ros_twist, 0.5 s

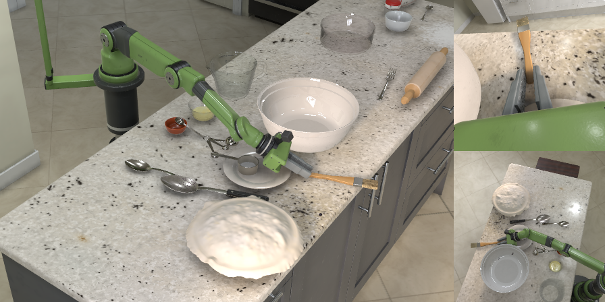R 588 503 8, 34 80 -49, 92 -38 0, 16. Camera 2023 -1 1204, -79 15 -60, 17 99 2

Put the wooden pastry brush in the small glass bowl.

twist: {linear: {x: 0.009, y: -0.030, z: 0.063}, angular: {x: 0.00, y: 0.00, z: 0.00}}
gripper: {position: 0.000}
